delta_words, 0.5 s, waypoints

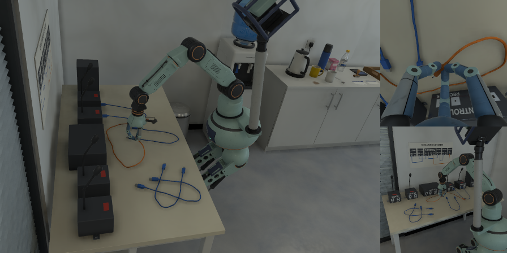R -141 1012 1397, -2 100 1, -47 0 -88, 5, tips 0 -14 147, 7 6 144, -5 7 144. Base. Camera 1821, 8 54 84, 99 -14 0

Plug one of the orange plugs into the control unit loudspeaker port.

R left 63 down 5 away 16 ccw 34 close 5t500516492i487491491m513489490 B500500500
